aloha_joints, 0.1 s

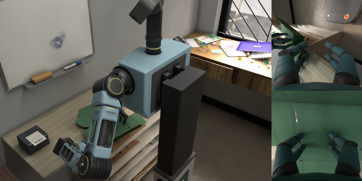R joints 30 24 -78 100 -149 83 170, 324 -39 867, 7 0 -100, 12 99 1, 64, tips 18 -41 131, 19 39 131, -19 41 131, -19 -40 131. L joints -35 40 1 109 -100 63 90, 262 226 883, 8 -66 -75, -8 74 -66, 45, tips 19 29 131, 19 -32 131, -19 -31 131, -19 32 131. Torso joints 872. Base. Camera -519 763 1865, 55 -63 -55, -76 -65 0
[-0.619, 0.701, 0.014, 1.896, -1.753, 1.092, 1.564, 0.40, 0.019, 0.029, 0.131, 0.019, -0.032, 0.131, -0.019, -0.031, 0.131, -0.019, 0.032, 0.131, 0.527, 0.417, -1.360, 1.748, -2.603, 1.456, 2.971, 0.57, 0.018, -0.041, 0.131, 0.019, 0.039, 0.131, -0.019, 0.041, 0.131, -0.019, -0.040, 0.131, 0.872, 0.000, 0.000, 0.000]

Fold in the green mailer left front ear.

[-0.445, 0.764, -0.088, 1.867, -1.739, 1.237, 1.533, 0.24, 0.019, 0.021, 0.131, 0.019, -0.021, 0.131, -0.019, -0.022, 0.131, -0.019, 0.023, 0.131, 0.526, 0.404, -1.370, 1.694, -2.595, 1.424, 2.935, 0.44, 0.018, -0.038, 0.132, 0.019, 0.036, 0.132, -0.019, 0.045, 0.132, -0.019, -0.034, 0.132, 0.871, 0.000, 0.000, 0.000]
